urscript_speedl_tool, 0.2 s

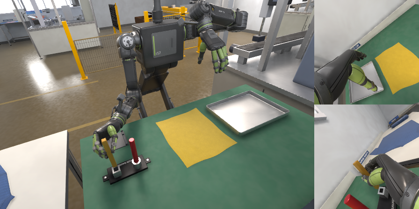R -195 427 357, 39 15 -91, -90 -15 -41, 9, tips 16 34 124, 20 59 125, 4 57 125, -13 54 121, -28 54 109. L 198 271 655, 0 100 0, -42 0 91, 96, tips 15 12 123, 21 -106 124, 4 -106 125, -13 -107 122, -28 -104 102. Base. Camera 571, -4 57 82, 100 7 0

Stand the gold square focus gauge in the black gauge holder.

speedl(in_tool([-0.033, -0.013, 0.011, 0.21, -0.02, -0.10]), a=5) # right
rq_move(255) # right
set_thumb([0.000, 0.000, 0.000]) # right
set_index([0.000, 0.000, 0.000]) # right
set_middle([0.000, 0.000, 0.000]) # right
set_ring([0.000, 0.000, 0.000]) # right
set_little([0.000, 0.000, 0.000]) # right
speedl(in_tool([-0.001, -0.002, 0.001, 0.00, 0.00, 0.00]), a=5) # left
rq_move(0) # left
set_thumb([0.000, 0.000, 0.000]) # left
set_index([0.000, 0.000, 0.000]) # left
set_middle([0.000, 0.000, 0.000]) # left
set_ring([0.000, 0.000, 0.000]) # left
set_little([0.000, 0.000, 0.000]) # left
set_base([0.000, 0.000, 0.00])
